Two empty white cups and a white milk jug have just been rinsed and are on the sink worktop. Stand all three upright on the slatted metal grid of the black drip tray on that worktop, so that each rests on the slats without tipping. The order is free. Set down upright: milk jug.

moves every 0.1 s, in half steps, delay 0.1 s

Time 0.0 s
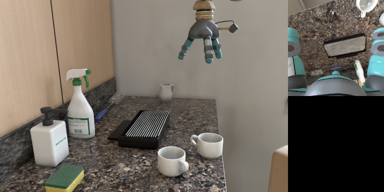C516 R550527469500600500414500449133t500420620i570540620m430540620e641456411

hold
R491510489500502500500t500504500i497498500m503498500
R477524470500504500500t500507500i494496500m506496500
R460540452500510500500t500510500i491495500m509495500
R449552440500514500500t500511499i491495499m509495499
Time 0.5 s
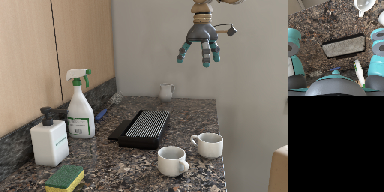C516 R545532463500600500412500453126t500426620i564537620m436537620e638457412

R444558433500516500500t500511499i491495499m509495499
R444560429498518501500t500511499i491495499m509495499
R447560427498520501500t500503501i496498501m504498501
R449560426500520500500t500513500i484491500m516491500
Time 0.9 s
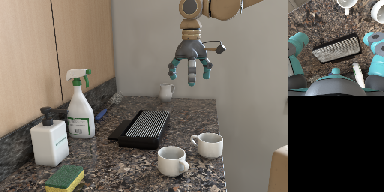C516 R533545448500600500406500465104t500438619i554531620m446531620e629458414

R451562425500520500500t500503500i498499500m502499500
R452562424498520501500t500503500i496498500m504498500
R457562423498520501500t500498500i503502500m497502500
R459562422498520501500i502501500m498501500
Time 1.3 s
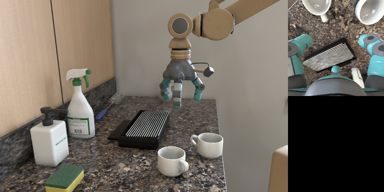C516 R523559432500600500402500480094t500442620i549528620m451528620e618461413

R465562421498518501500
R470564417500518500500
R479558421500514500500
R487548433498510501500
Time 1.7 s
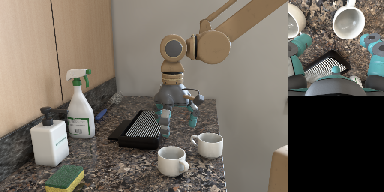C516 R516573414500600501400500493096t500441620i551529620m449529620e606465410

R496532455498506501500
R500512481
hold
hold
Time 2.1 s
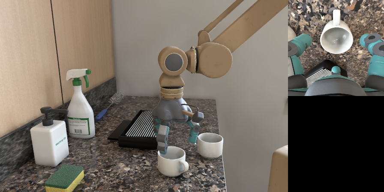C516 R515577408500600500400500496096t500441620i551529620m449529620e603467408

hold
hold
R501522497
R500546496500498500500t500501500i499500500m501500500
R498562497t500505500i497498500m503498500
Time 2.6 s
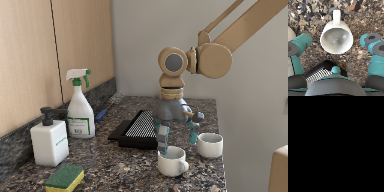C516 R515579408500600500400500496096t500441620i551529620m449529620e602467408

R499568498500498500500
R502560499t500505500i497498500m503498500
R502542499t500505500i496498500m504498500
R501520502t500505500i496498500m504498500
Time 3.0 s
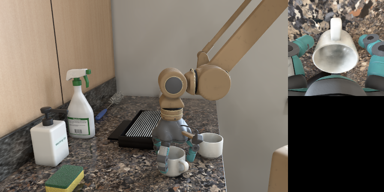C516 R515594407500600500400500494089t500446620i548528620m452528620e592474408

R501504502t500505500i496498500m504498500
Rt500505500i496498500m504498500
Rt500505500i496498500m504498500
Rt500505500i496497500m504497500
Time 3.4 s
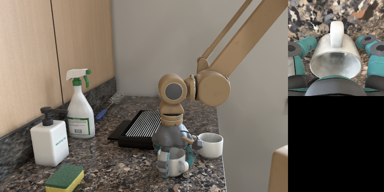C516 R515595408500600500400500494079t500452620i544525620m456525620e592474408

R500500500t500500499i495497500m505497500
Rt500501499i499499499m501499499
Rt500511497i487493496m513493496
R500496500t500521493i476486490m524486490
R500478500t500526489i469482483m531482483
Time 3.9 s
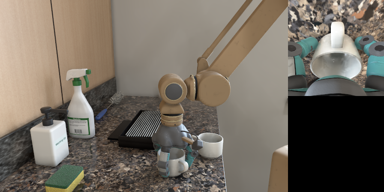C516 R515595408500600500400500494073t500454619i541524620m459524619e592474408

R499456503
R496436517499500498500t500524490
R487424536
R474436561499500498500m529483484
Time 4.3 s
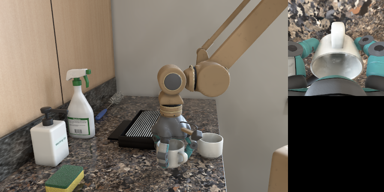C516 R514585410501600500400501494071t500456619i541524619m460523619e598470409

R466452582501500497500
R461466593501500497500
R462472594500500496500
R464476593
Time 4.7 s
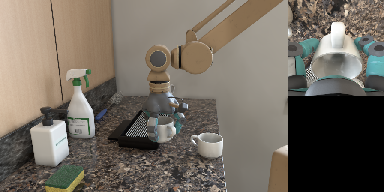C516 R507575428503600499400503494071t500456619i541524619m460523619e596471416

R462478594499500498500
R463484596499500498500
R466494592501500497500
R473512571
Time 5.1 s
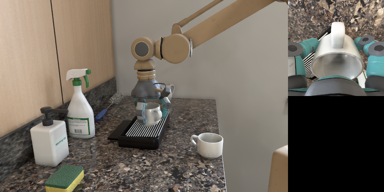C516 R500571446505600498400505494071t500456619i541524619m460523619e592476422

R484528546502500499500
R494522520
R499506506500500500500
hold
